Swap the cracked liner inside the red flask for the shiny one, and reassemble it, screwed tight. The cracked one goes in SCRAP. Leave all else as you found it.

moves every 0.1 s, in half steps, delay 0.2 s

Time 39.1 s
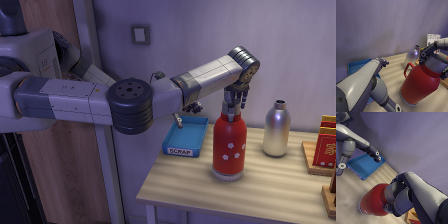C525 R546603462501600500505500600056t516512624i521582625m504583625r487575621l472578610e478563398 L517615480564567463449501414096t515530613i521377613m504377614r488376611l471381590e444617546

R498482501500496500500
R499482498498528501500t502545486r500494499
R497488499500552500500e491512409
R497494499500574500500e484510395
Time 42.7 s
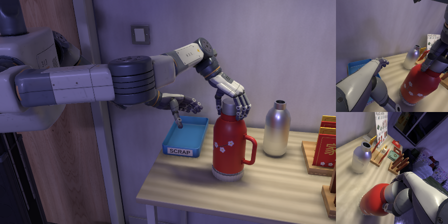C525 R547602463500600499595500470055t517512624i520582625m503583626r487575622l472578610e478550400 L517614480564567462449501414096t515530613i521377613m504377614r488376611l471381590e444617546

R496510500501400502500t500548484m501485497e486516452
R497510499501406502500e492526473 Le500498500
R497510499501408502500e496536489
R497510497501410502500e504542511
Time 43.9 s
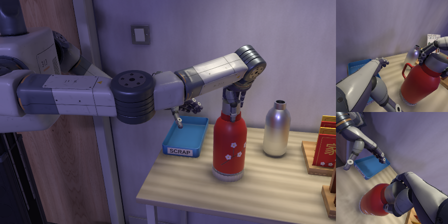C525 R546602462500600500491500600056t515512624i520582625m504583626r487575621l472578610e479560405 L517614480564567463449501414096t515530613i521377613m504377614r488376611l471381590e444617546

R499462498
R497460499
R498470501
R499482503
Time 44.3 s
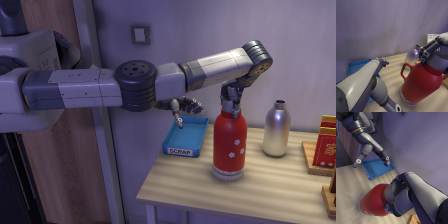C525 R546599462500600499479501598056t514512624i520582625m504583626r487575621l472578610e479557412 L517615480564567463449500414096t515530613i521377613m504377614r488376611l471381590e444617546

hold
Rt502545486i499473494
hold
hold
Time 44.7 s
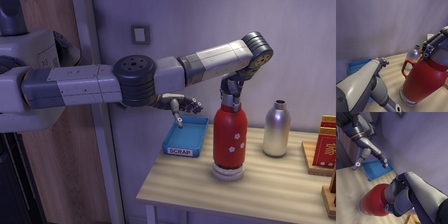C525 R546595462500600499479501598056t514512624i520582625m504583626r487575621l472578610e479554412 L517615480564567462449501414096t515530613i521377613m504377614r488376611l471381590e444617546

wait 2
R502500499
R502500499502500499500
R500500500
hold
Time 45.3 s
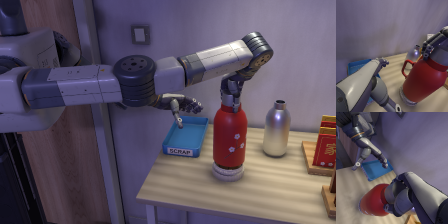C525 R546595462500600499479501598056t514512624i520582625m504583626r487575621l472578610e479554413 L517615480564567463449501414096t515530613i521377613m504377614r488376611l471381590e444617546

hold
hold
R498480501500504500500 Lt500493505i500511508m500511508r500512508l501507507
R498462501500512500500 Lt500488507
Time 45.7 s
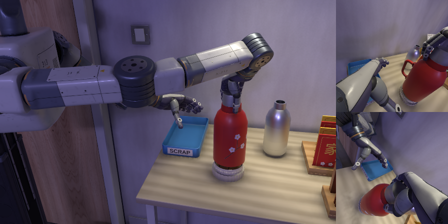C525 R546595462500600500479500598056t514512624i520582625m504583626r487575621l472578610e479555412 L517615480564567463449501414096t515530613i521377613m504377614r488376611l471381590e444617546

R500438500500520500500 Li500512508m500512508r500512508l501509508
R500422500500526500500 Li500512506m500512505r500512505l500511508
R501404502500530500500e493454471 Lt500497502i500512505m500512503r500512503l500510507
R498398501500532500500e491450471 Lt500496503i500512503m500511502r500511502l500512507
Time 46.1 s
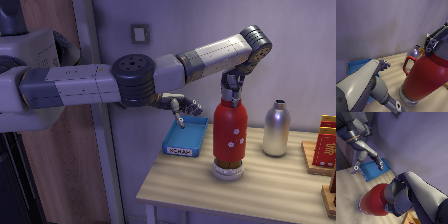C525 R546589462500600500486500599056t514512624i520582625m504583626r487575621l472578610e479553409 L517615480564567462449501414096t515520619i521388621m504388622r488388618l472388597e444617546

R498394501502534499500e493444477 Lt500494503i500508501m500512500r500511500l501509505
R500398500500534500500e489446489 Lt500488503i500505500m500505500r500505500l501505502
R501400502500532500500e486444497 Lt500487502i500505500m500505500r500504500l500504502
R501408502500530500500 Lr500502500l500502501
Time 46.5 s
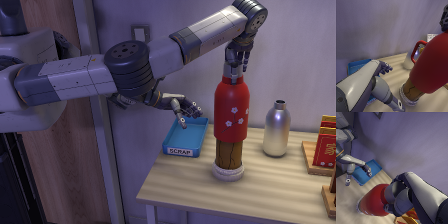C525 R546569463500600500508500600056t514512624i520582625m504583626r487575621l472578610e478543403 L517615480564567462449501414096t515515622i521402625m504402625r488402622l472402606e444617546

R499420503500526500500 Lt500494500
R498432501500522500500 Lt500495501i500503500m500502500
R500450500500516500500 Lt500486501i500507500m500504500
R500462500500512500500 Lt500499500i499500500m500501500
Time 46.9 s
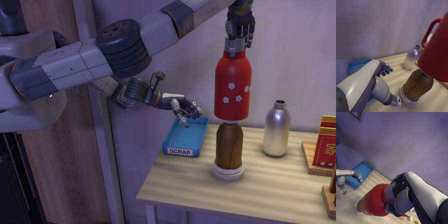C525 R546550463500600500529500596056t514512624i520582625m504583626r487575621l472578610e476532404 L517615480564567463449501414080t515502624i521407625m504407625r488406621l472406607e444617546

R500480500 Li500498500m500499500
R500492500499502498500
hold
hold
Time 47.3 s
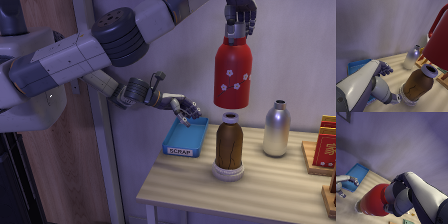C525 R546542463499600500538500593056t514512624i520582625m504583626r487575621l472578610e474528406 L517615480564567463449501414073t515496625i521409625m504409625r488407621l472406607e444617546

hold
hold
B499498496
B498494483
B496487465
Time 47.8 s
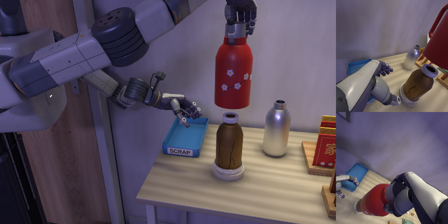C525 R546542463500600499538500593056t514512624i520582625m504583626r487575621l472578610e474528405 L517615480564567463449501414076t515499624i521408625m504408625r488407621l472406607e444617546

Rt503545486 B494481448
B494477437
B495475433
B495475435
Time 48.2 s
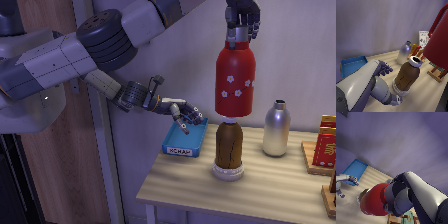C525 R544542450500600499544501590056t514512624i520582625m504583626r487575621l472578610e467528392 L517615468561567458443500418076t515499624i521408625m504407625r488407621l472406607e449617535

R498498507500500500500 B497479444
R498496505 B499485459
B500491476
hold
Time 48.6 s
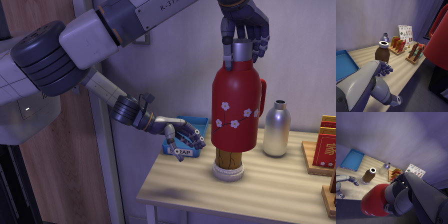C525 R534542402500600500561500579056t514512624i520582625m504583626r487575621l472578610e450528366 L511615426552567447428501431076t515499624i521408625m504408625r488407621l472406607e459617509

hold
hold
hold
hold
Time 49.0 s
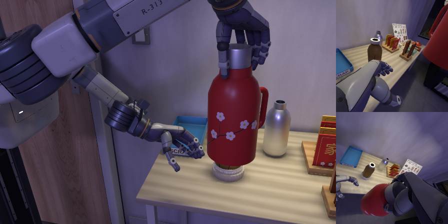C525 R532542393500600500565500576056t514512624i520582625m504583626r487575621l472578610e446528361 L509615418549567445425501434076t515499624i521408625m504407625r488407621l472406607e460617503

hold
hold
hold
hold
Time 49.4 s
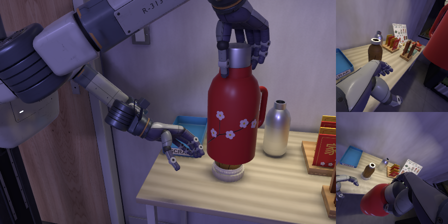C525 R532542393500600500565500576056t514512624i520582625m504583626r487575621l472578610e446528361 L509615419549567445425501434076t515499624i521408625m504408625r488407621l472406607e460617504

hold
L507488512501498502500
L518474530503496503500
L531458553504492505500
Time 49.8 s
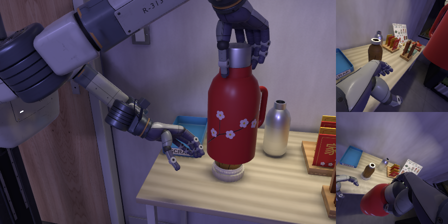C525 R532542394500600500565500576056t514512624i520582625m504583626r487575621l472578610e446528361 L509615419549567445425501434076t515499624i521408625m504408625r488407621l472406607e460617504

L540450566505490507500e524472525
L547446578507486508500e529464532
L552446585508486510500e528462534
L552450587508486510500e524464536
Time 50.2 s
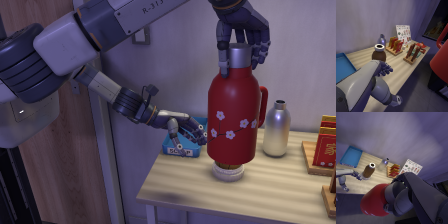C525 R532542393500600500565500576056t514512624i520582625m504583626r487575621l472578610e446528361 L515608428550570448428500430076t515499624i521408625m504407625r488407621l472406607e463614507

L556456590508486510500e521464537
L556464590509484507500e517466539
L555470588509484507500e514466537
L547478578507488508500
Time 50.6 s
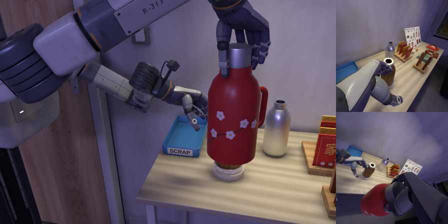C525 R532542393500600500565500576056t514512624i520582625m504583626r487575621l472578610e446528361 L525598446549576457435499424076t515499624i521408625m504408625r488407621l472406607e468606515

L539484564505490507500
L529490549504492505500
L520494535503494503500
L512498519503496501500
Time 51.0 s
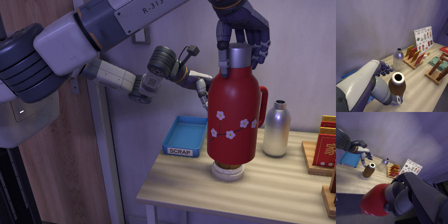C525 R532542394500600500565500576056t514512624i520582625m504583626r487575621l472578610e446528361 L535593463548581466443499418076t515499624i521408625m504407625r488407621l472406607e470601522

hold
hold
hold
L500500500
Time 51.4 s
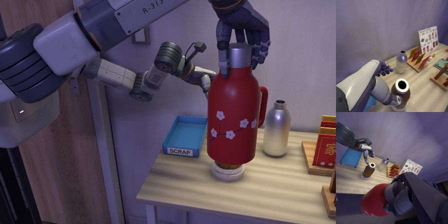C525 R532542393500600500565500576056t514512624i520582625m504583626r487575621l472578610e446528361 L538592468548582468445500416076t515499624i521408625m504408625r488407621l472406607e471599523

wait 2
L509516495
L519532488
L528548483501500502500
L532550482e498510488
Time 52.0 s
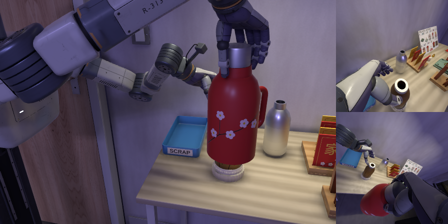C525 R532542393500600500565500576056t514512624i520582625m504583626r487575621l472578610e446528361 L540594467548582469445500416076t515499624i521408625m504408625r488407621l472406607e470600523

L526546484e498508490
L519534488e497506493
L508518493
hold
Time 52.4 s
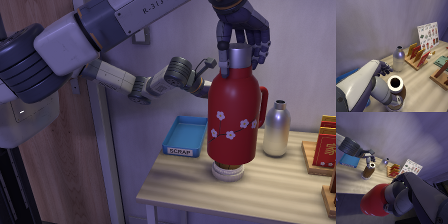C525 R532542393500600500565500576056t514512624i520582625m504583626r487575621l472578610e446528361 L545604464548582469445500416076t515499624i521408625m504408625r488407621l472406607e470602521

L500500500
hold
hold
Lt500488500i500512500m500512500r500512500l500511502
hold
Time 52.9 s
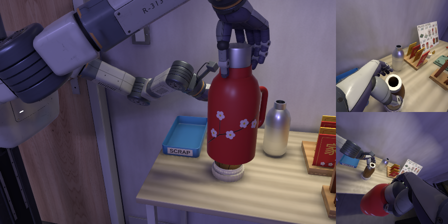C525 R532542393500600500565500576056t514512624i520582625m504583626r487575621l472578610e446528361 L546605463548582469445500416076t515499624i521408625m504408625r488407621l472406607e469603520

Lt500488500i500511500m500512500r500512500l500512501
Lt500489500i500511500m500512500r499512500l500510500
Lt500490500i500505500m500505500r499505500l500504500
Lt500501500i500501500m500500499r500506500l500504500
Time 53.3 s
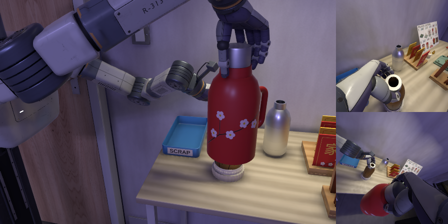C525 R532542393500600500565500576056t514512624i520582625m504583626r487575621l472578610e446528361 L546605463548582469445500416051t515487624i521421626m504420625r488420622l472419610e469603520

Lt500495499i500502499m500500499
Lt500490498i500506499m500503499
Lt501486498i500507499
Lm500504499
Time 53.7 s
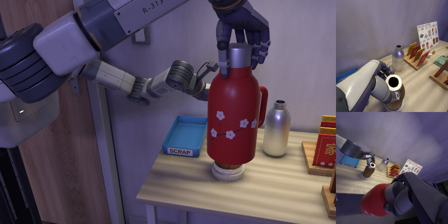C525 R532542393500600500565500576056t514512624i520582625m504583626r487575621l472578610e446528361 L546605463548582469445500416049t515486624i521422625m504422625r488427622l472424609e469603520

Rt504546486i500473494m501485496r500495499 L500490500t501486498i499509499m500506499r500502500l500503500
L500474500i499510499
L501460502
L504454505
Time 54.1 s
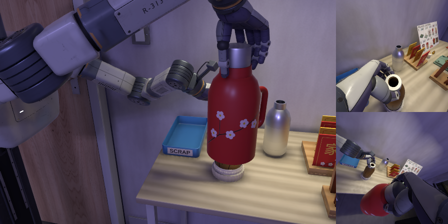C525 R532542393500600500565500576055t515512624i521582625m504583626r487575621l472578610e446528361 L546604463548582469445500416047t515484624i521423625m504422625r488428622l472426610e470602520

L517464517
L538480537500502500500
L559494559500506500500e502480538
L573500573500508500500e499478543
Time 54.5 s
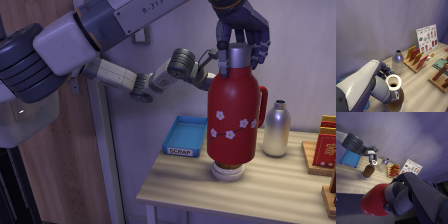C525 R532542393500600500565500576055t515512624i521582625m504583625r487575621l472578610e446528361 L549596465548582469445500416047t515485624i521423626m504423625r488429622l472428610e472599519

L581500583500508500500e499476541
L583500582499508498500e499478532
L583500582499508498500e504476526
L579502579500508500500e506474517
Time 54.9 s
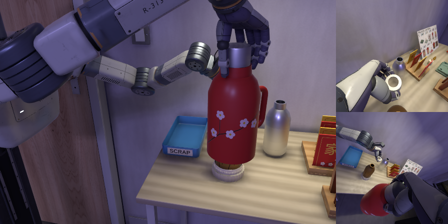C525 R532542394500600500565500576055t515512624i521582625m504583625r487575621l472578610e446528361 L563596480545582466441500420047t515485624i521423626m504423625r488429622l472428610e472595526

L573502573500506500500e508474510
L562502562499504498500
L551500549499504498500
L537500535
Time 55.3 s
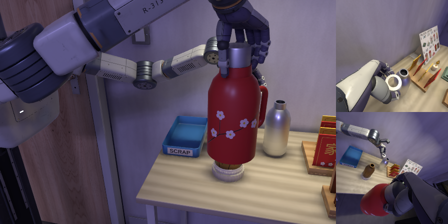C525 R532542393500600500565500576055t515512624i521582625m504583625r487575621l472578610e446528361 L579597495543582464437499423047t515485624i521423626m504423625r488429622l472428610e473590530

L524500523
hold
L503498503
hold
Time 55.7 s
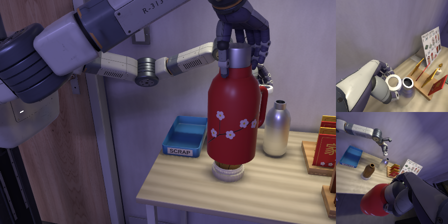C525 R532542393500600500565500576055t515512624i521582625m504583625r487575621l472578610e446528361 L586597502543582463435499424047t515485624i521423626m504423625r488429622l472428610e475586530

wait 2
L511504489502502499500
L524508478
L535512468
L540514464
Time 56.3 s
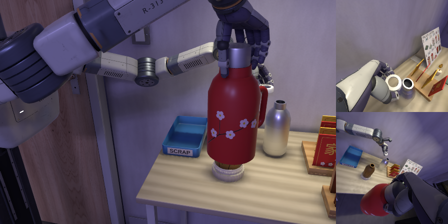C525 R532542394500600500565500576055t515512624i521582625m504583625r487575621l472578610e446528361 L587597502543582463435500424047t515485624i521423626m504423625r488429622l472428610e476586529

L536516465
L529514474
L518516485499500498500
L510516492
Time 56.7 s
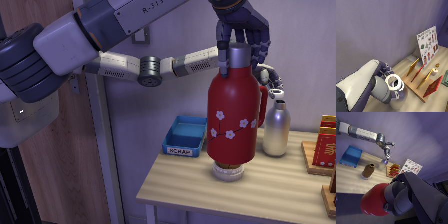C525 R532542393500600500565500576055t515512624i521582625m504583625r487575621l472578610e446528361 L594600495543582463435500424047t515485624i521423626m504423625r488429622l472428610e480583519

L503520497
L502520499
L500522500
L500520500
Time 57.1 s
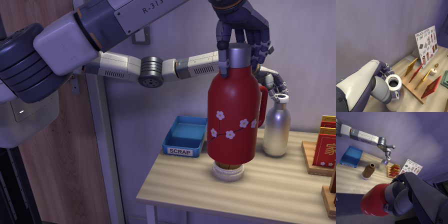C525 R532542394500600500565500576055t515512624i521582625m504583625r487575621l472578610e446528361 L597603492544582462435500424047t515485624i521423626m504423625r488429622l472428610e481582515

hold
hold
hold
L498500501
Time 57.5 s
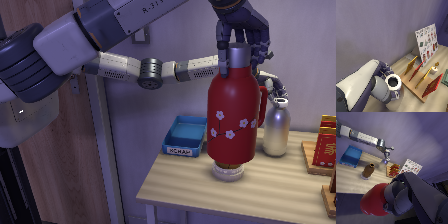C525 R532542393500600500565500576055t515512624i521582625m504583625r487575621l472578610e446528361 L597607492544582463435500424047t515485624i521423626m504423625r488429622l472428610e481584515

hold
Lt500493500i500505500m500503500
Lt499500500i500501500m500501500
Lt500502500i500498500m500498500r500498500l500498500
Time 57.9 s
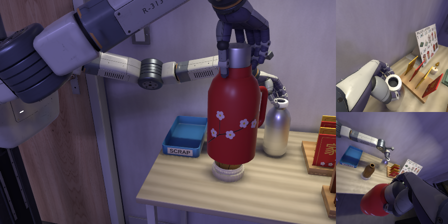C525 R532542393500600500565500576055t515512624i521582625m504583625r487575621l472578610e446528361 L597607492544582463435500424047t515485624i521423626m504423625r488429622l472428610e480584515

Lt500504500i500496500m500495500r500495500l500495500
Lt500509500i500489500m500489500r500485500l500486500
Rt502546485r501495499 Lt500520500i500478500m500479500r500472500l499474495
Lt500526497i500472496m500470497r500471499l500469489
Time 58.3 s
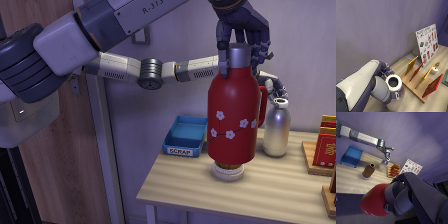C525 R532542393500600500565500576055t515512624i521582625m504583625r487575621l472578610e446528361 L597607492544582463435500424052t515487624i521421626m504421625r488427622l472426610e480584515

L500498500t500522495i500478494r500474496
Lr500485496
hold
Ll500499499
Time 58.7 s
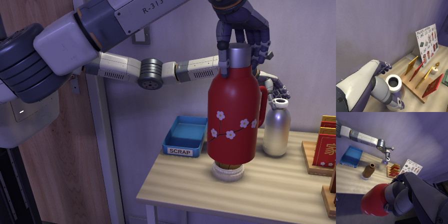C525 R532542393500600500565500576055t515512624i521582625m504583625r487575621l472578610e446528361 L597607492544582463435500424096t515513622i521393623m504391624r488395621l472393601e481584515

hold
L497492503
L490476508
L473462513
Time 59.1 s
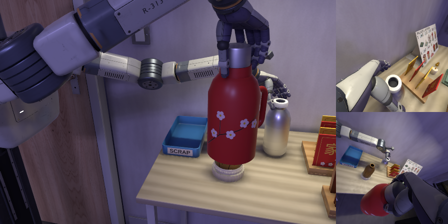C525 R532542393500600500565500576055t514512624i521582625m504583625r487575621l472578610e446528361 L597607492544582463435500424096t515518620i521388621m504388622r488388618l472391599e481584515

L451456512499500498500e481514557
L426470509497498497500
L405494498495498493500
L391516488493498492500
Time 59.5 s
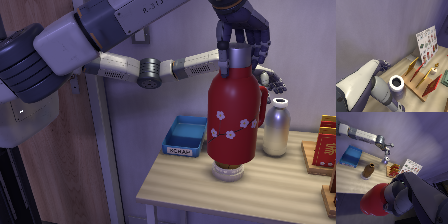C525 R532542393500600500565500576055t514512624i521582625m504583625r487575621l472578610e446528361 L592601494544582463435501424096t515518620i521388621m504388622r488388618l472390598e478585521

L387522483493498492500
L388522483493496494500e441544559
L388524481493496494500e442538554
L391528477493496492500e442536545
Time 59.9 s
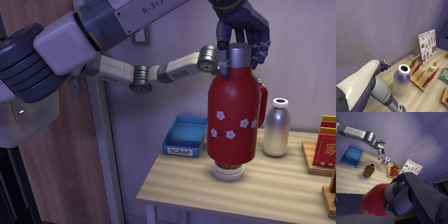C525 R532542394500600500565500576055t514512624i521582625m504583625r487575621l472578610e446528361 L572601492549577461437501423096t515518620i521388621m504388622r488388618l472390598e467596535

L391532473492498490500
L397534466491496488500
L405538459489494487500
L418542454486492486500
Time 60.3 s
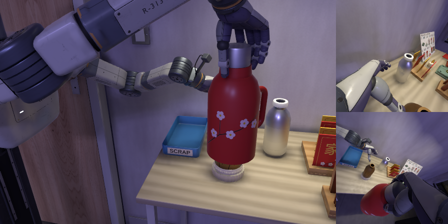C525 R532542393500600500565500576055t514512624i521582625m504583625r487575621l472578610e446528361 L550606488555572459439501421096t515518620i521388621m504388622r488388618l472390598e455604545

L436540456486494486500e458542490
L453534462489494487500e467534487
L467526470492496490500e478526487
L481518479495498493500
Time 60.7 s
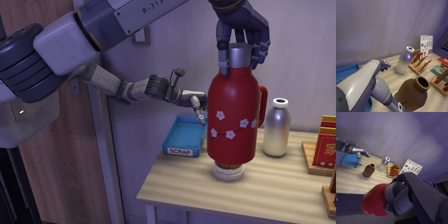C525 R532542393500600500565500576055t514512624i521582625m504583625r487575621l472578610e446528361 L533614479564563456443501418096t515518620i521388621m504388622r488388618l472390598e445613545

L492510490
L499502496499500498500
hold
hold
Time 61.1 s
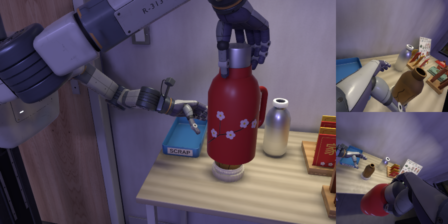C525 R532542393500600500565500576055t514512624i521582625m504583625r487575621l472578610e446528361 L529618475568558455445501417096t515518620i521388621m504388622r488388618l472390598e442617543

Rt504546486i498472494r502495499
hold
hold
L510514492
L523528483500498500500
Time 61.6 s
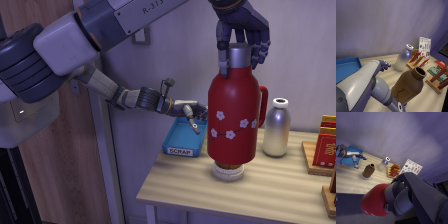C525 R532542393500600500565500576056t515512624i520582625m504583625r488575621l472578610e446528361 L529618474568557455445501417096t515518620i521388621m504388622r488388618l472390598e442617542

L541542472
L553548465498498501500
L557546463e525508452
L551536466
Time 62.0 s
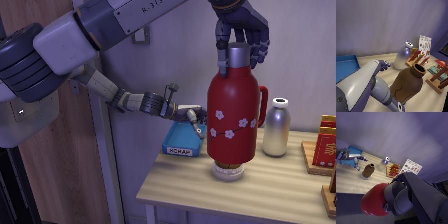C525 R532542394500600500565500576056t516512624i520582625m504583625r488575621l472578610e446528361 L533622471569557455445500416096t515518620i521388621m504388622r488388618l472390598e443619538

L541522474
Rt502546486i500473494 L530514478
L517506487
hold
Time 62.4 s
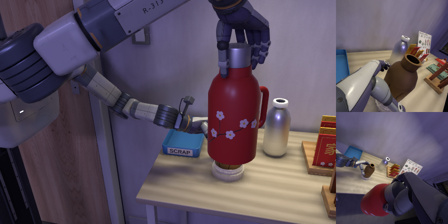C525 R532542393500600500565500576056t516512624i520582625m504583625r488575621l472578610e446528361 L544630465569557455446500416096t515518620i521388621m504388622r488388618l472390598e448621529

hold
hold
hold
hold
Le485518482
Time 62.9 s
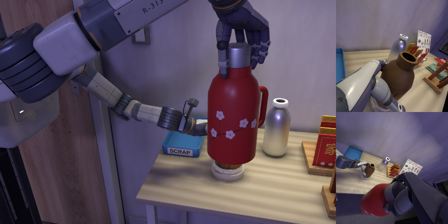C525 R532542393500600500565500576056t516512624i521582625m504583625r488575621l472578610e446528361 L546631463569557455446500416096t515518620i521388621m504388622r488388618l472390598e449621526

Le466536462
Le456546446
Le456542440
Rt501546486 Le454540434
